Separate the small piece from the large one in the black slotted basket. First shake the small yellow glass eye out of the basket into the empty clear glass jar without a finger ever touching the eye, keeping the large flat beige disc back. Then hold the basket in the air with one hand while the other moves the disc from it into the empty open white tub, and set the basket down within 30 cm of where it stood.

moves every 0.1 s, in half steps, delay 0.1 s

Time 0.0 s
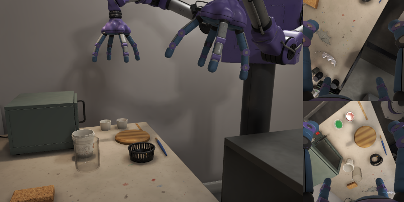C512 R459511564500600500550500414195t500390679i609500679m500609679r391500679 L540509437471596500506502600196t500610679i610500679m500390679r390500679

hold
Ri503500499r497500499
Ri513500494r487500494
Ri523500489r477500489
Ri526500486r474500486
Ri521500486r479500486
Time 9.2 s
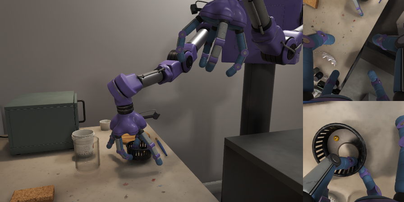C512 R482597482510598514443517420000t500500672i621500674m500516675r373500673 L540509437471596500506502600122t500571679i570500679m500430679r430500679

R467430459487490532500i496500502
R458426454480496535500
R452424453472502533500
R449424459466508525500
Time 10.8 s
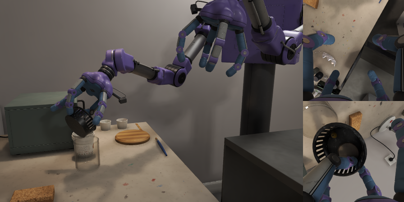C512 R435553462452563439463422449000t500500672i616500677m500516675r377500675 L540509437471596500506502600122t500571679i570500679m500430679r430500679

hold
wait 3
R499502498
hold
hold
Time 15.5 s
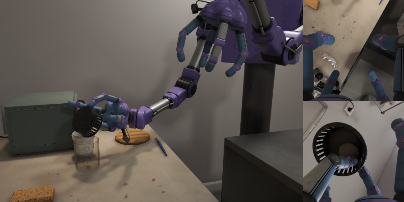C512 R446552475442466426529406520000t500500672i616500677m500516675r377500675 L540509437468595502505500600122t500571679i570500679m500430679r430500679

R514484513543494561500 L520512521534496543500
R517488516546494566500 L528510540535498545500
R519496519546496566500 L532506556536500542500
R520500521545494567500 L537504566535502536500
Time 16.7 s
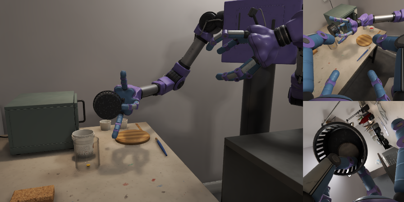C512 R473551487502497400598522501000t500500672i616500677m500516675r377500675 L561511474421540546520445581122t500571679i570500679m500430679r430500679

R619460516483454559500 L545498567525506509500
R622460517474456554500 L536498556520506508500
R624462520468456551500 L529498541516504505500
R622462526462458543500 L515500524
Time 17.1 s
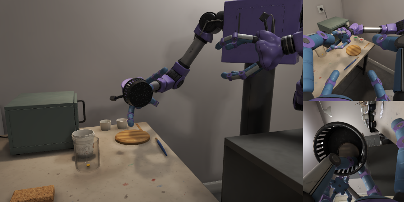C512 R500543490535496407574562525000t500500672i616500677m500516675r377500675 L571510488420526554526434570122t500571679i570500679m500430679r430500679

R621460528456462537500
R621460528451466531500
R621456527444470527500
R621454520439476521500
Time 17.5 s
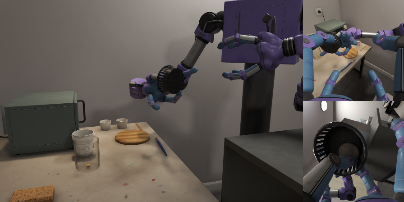C512 R527535497561484422545587518000t500500672i616500677m500516675r377500675 L573510491420523556527431567122t500571679i570500679m500430679r430500679

R621458511438482515500
R616460497444488509500
R605462485454494504500
R586468475470496500500
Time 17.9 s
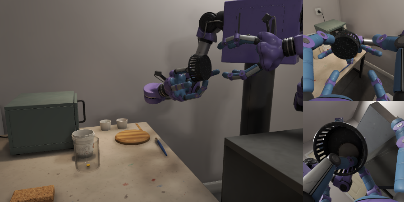C512 R554526500573464442532593483000t500500672i616500677m500516675r377500675 L573510491420523556527431567122t500571679i570500679m500430679r430500679

R567474469486498499500
R551480468t500515489m499469477r494500496
R541484471
R529488478
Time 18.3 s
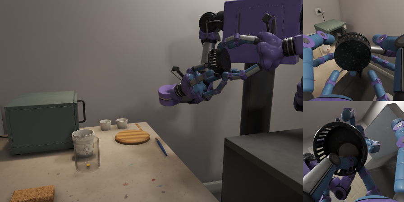C512 R569521494574457448532590471000t500500673i616500677m500516675r377500675 L573510491420523556527431567122t500571679i570500679m500430679r430500679

R519492485
R510494493
hold
hold
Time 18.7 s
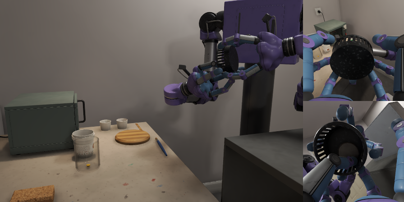C512 R574519490574456448533590471000t500500673i616500677m500516675r376500674 L573510491420523556527431567122t500571679i570500679m500430679r430500679

hold
R500500500 Lt500495500i495500500m500505500r505500500
hold
Lt500495500i495500500m500505500r505500500
Lt500495500i495500500m500505500r505500500
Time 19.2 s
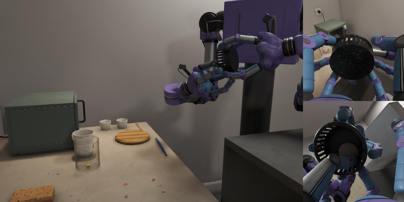C512 R574519490574456448532590471000t500500673i616500677m500516675r376500674 L573510491420523556527431567114t500567679i566500679m500434679r434500679

Lt500495500i495500500m500505500r505500500
Lt500495500i495500500m500505500r505500500
Lt500495500i495500500m500505500r505500500
Lt500495500i500500499m500505500r505500500
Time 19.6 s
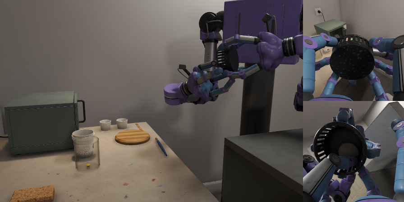C512 R574519490574456448532590471000t500500673i616500677m500516675r376500674 L573510491420523556527431567102t500561679i562500679m500439679r439500679

Lt500494500i501500500m500506500r506500500
Lt500499500m500501500r506500500
Lr506500500
Lt500495499i495500499m500506499r504500499
Lt500490498i489500498m500512497r509500497
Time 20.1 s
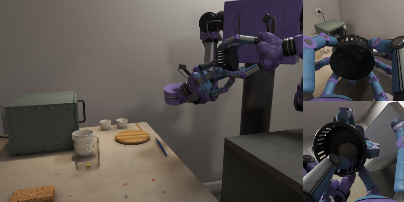C512 R574519490574456448533590471000t500500673i616500677m500516675r376500674 L573510491420523556527431567099t500559679i563500679m500440680r444500680

Lt500487497i483500497m500518496r514500496
Lm500518496r515500496
Lt500488497
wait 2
R496512502t500508494m500484490r497500498
R494524501t500501500m500499500r499500500
R494522501t500500499m500501500
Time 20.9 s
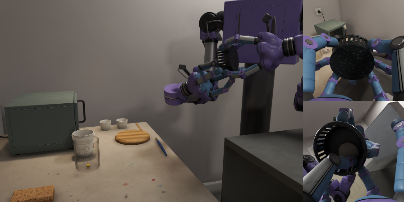C512 R574520490574456448533590470000t500499673i616500677m500516675r377500675 L573510491420523556527431567096t500557679i561500679m500442679r445500679

R495516503502500499500t500502498m500501500
R494512506504498498500m500501500
R493510504505498497500t500504497i502500499m500497501
R491508505t500502497i506500497m500495501r497500498 L500496500501502502500
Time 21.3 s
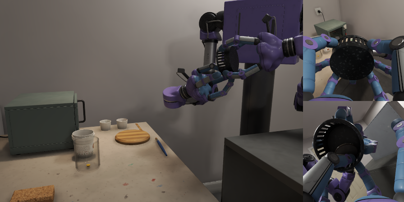C512 R573522491574456449534590471004t500492677i616500677m500516675r376500674 L573510491420523556527431567096t500556679i560499679m499441679r445499679

R490506507505500502500t500502496 L502498499503502505500
R485504510513500511500t500504495 L500502500508500511500
R481500515519500519500t500505495r500500501 L500504500515500519500
R475496518527500529500t500506496 L500504500519500526500
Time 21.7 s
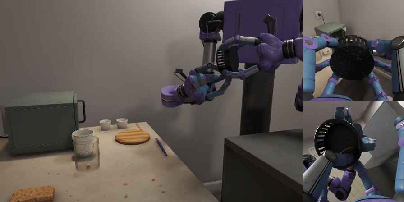C512 R571523492575461447532592476002t500490676i621500674m500512676r373500672 L573510491420517557531430565096t500556679i560499679m499441679r445499679

R474492516530500536500t500506496r499500500 L502506499521500527500
R474488519532500539500t500508496 L502506499522500529500
R472486519530500540500 L502506499520498530500
R470482520528500540500t500509495m500499499 L500504500519498526500
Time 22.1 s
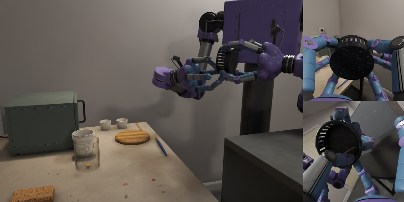C512 R566522496581492442508600497002t500490675i621500674m500512676r374500673 L572510491419492558545429554096t500556679i560499679m499441679r445499679

R472482519526500536500m500498498r501500501 L500502500515500519500i486502497m502518495
R473486517519500526500t500508495 L500502500508500511500
R478486514511500517500t500495502i509500495m500501500r493500495
R481486515508500511500t500489505i515500491m500503502r487500491
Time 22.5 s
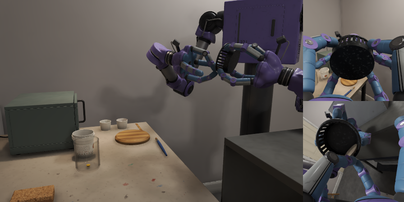C512 R560520500579522443483597515000t500497672i621500674m500513676r373500672 L573510491421474556555431547095t500556679i561500679m500442679r445499679

R484486513507500510500t500488505i516500490m500503502r490500492
R492484506507498510500t500492504i514500490m500503502r493500495
R503482496506498508500t500496502i510500492m500502501r489500491
R516490487505500504500i507500494m500502501 Li485499497
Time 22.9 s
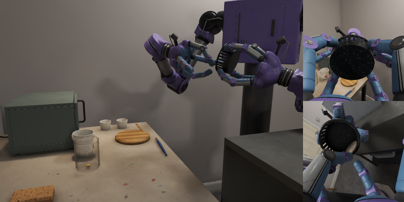C512 R557517502577532445475595521011t500485677i639500664m500516678r366500667 L573510491421474556556431547095t500557679i561500679m500442679r445499679

R521498484502500504500t500499501r492500493
R520496487
R515488490501500502500t500499500i501500499r498500498
R511484492502500504500r497500497
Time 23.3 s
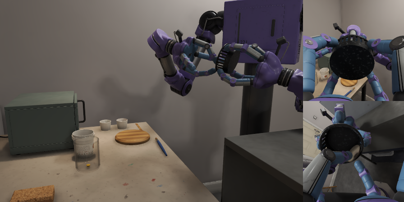C512 R560515500576535446473594523015t500483679i645500658m500517679r356500660 L573510491421474556556431547095t500556679i561500679m500442679r445499679

R512486489502500504500
R512490489
R510494493
hold
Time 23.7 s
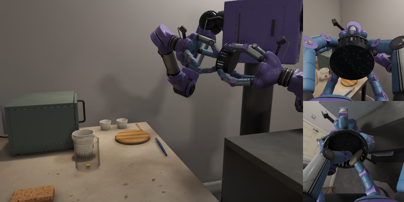C512 R563513497576537446471593524016t500482678i646500658m500517679r356500660 L573510491421474556556431547095t500556679i561500679m500442679r445499679

R502498499
hold
R500500500
Rt500504500m500495500r498500498
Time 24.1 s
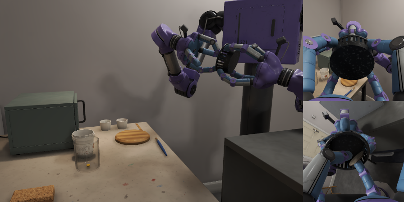C512 R564512497576537446471593524016t500482678i646500658m500517679r356500660 L573510491421474556556431547095t500556679i561500679m500442679r445499679

hold
R502502499t500504500m500495500
R504502498t500504500m500495500r497500497
Rt500504500m500495500
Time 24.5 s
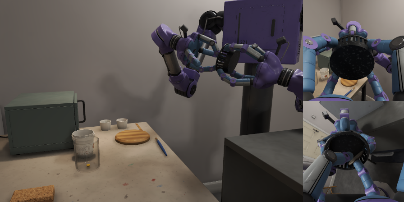C512 R564512497576537446471593524008t500486679i646500658m500513679r357500661 L573510491421474556555431547095t500556679i561500679m500442679r445499679

R502500499t500504500m500494499
Rt500501500m500498499
Rt500504497i498500502m500493495r497500497
Rt500508494i494500505m500488492r501500501 Lm500517496
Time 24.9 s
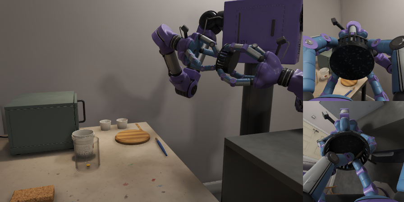C512 R564512497576537446471593524002t500488680i646500658m500510680r358500661 L573510491421474556555431547095t500556679i561500679m500442679r445499679

R493498504t500510494i492500506m500485491r505500504
R485494510i492500506m500487492r507500506
R472490519i492500506r508500506
R464486526t500507496i492500505r507500505
